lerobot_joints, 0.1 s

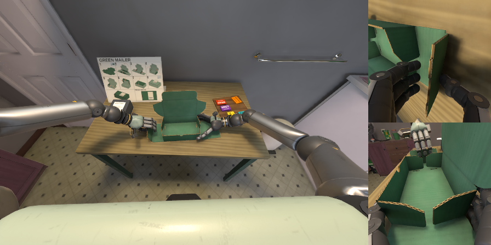R joints 47 42 -70 70 -41 46 115, 555 -94 838, 2 96 -26, 100 -2 -1, 126, tips 0 -82 141, 23 81 143, 0 73 145, -23 71 146. L joints 87 56 -117 99 -28 15 49, 546 184 840, 15 -60 -78, -3 79 -61, 31, tips 0 25 145, 23 -23 146, 0 -23 146, -23 -23 146. Torso joints 741. Base. Camera 129 -2 1459, 59 -2 -80, -3 -100 0
{"right_j1.pos": 46.8, "right_j2.pos": 42.4, "right_j3.pos": -70.1, "right_j4.pos": 70.1, "right_j5.pos": -41.3, "right_j6.pos": 46.5, "right_j7.pos": 114.9, "right_grip.pos": 100, "right_thumb_x.pos": 0.0, "right_thumb_y.pos": -81.8, "right_thumb_z.pos": 141.3, "right_index_x.pos": 23.0, "right_index_y.pos": 80.7, "right_index_z.pos": 143.0, "right_middle_x.pos": 0.0, "right_middle_y.pos": 73.2, "right_middle_z.pos": 145.3, "right_ring_x.pos": -23.0, "right_ring_y.pos": 70.8, "right_ring_z.pos": 145.5, "left_j1.pos": 86.7, "left_j2.pos": 55.8, "left_j3.pos": -117.2, "left_j4.pos": 98.8, "left_j5.pos": -28.2, "left_j6.pos": 14.9, "left_j7.pos": 48.9, "left_grip.pos": 24, "left_thumb_x.pos": 0.0, "left_thumb_y.pos": 25.1, "left_thumb_z.pos": 144.8, "left_index_x.pos": 23.0, "left_index_y.pos": -23.4, "left_index_z.pos": 146.2, "left_middle_x.pos": 0.0, "left_middle_y.pos": -23.4, "left_middle_z.pos": 146.2, "left_ring_x.pos": -23.0, "left_ring_y.pos": -23.5, "left_ring_z.pos": 146.4, "t1.pos": 741.2, "forward.pos": 0.0, "left.pos": 0.0, "turn_left.pos": 0.0}

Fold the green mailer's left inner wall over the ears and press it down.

{"right_j1.pos": 46.6, "right_j2.pos": 42.5, "right_j3.pos": -69.9, "right_j4.pos": 70.3, "right_j5.pos": -41.1, "right_j6.pos": 46.2, "right_j7.pos": 115.0, "right_grip.pos": 97, "right_thumb_x.pos": 0.0, "right_thumb_y.pos": -76.9, "right_thumb_z.pos": 143.6, "right_index_x.pos": 23.0, "right_index_y.pos": 80.6, "right_index_z.pos": 143.1, "right_middle_x.pos": 0.0, "right_middle_y.pos": 68.5, "right_middle_z.pos": 146.6, "right_ring_x.pos": -23.0, "right_ring_y.pos": 66.7, "right_ring_z.pos": 146.6, "left_j1.pos": 86.8, "left_j2.pos": 56.1, "left_j3.pos": -117.2, "left_j4.pos": 98.4, "left_j5.pos": -28.4, "left_j6.pos": 15.4, "left_j7.pos": 48.5, "left_grip.pos": 18, "left_thumb_x.pos": 0.0, "left_thumb_y.pos": 20.1, "left_thumb_z.pos": 144.8, "left_index_x.pos": 23.0, "left_index_y.pos": -19.4, "left_index_z.pos": 146.2, "left_middle_x.pos": 0.0, "left_middle_y.pos": -19.4, "left_middle_z.pos": 146.2, "left_ring_x.pos": -23.0, "left_ring_y.pos": -18.4, "left_ring_z.pos": 146.4, "t1.pos": 741.1, "forward.pos": 0.0, "left.pos": 0.1, "turn_left.pos": 0.0}
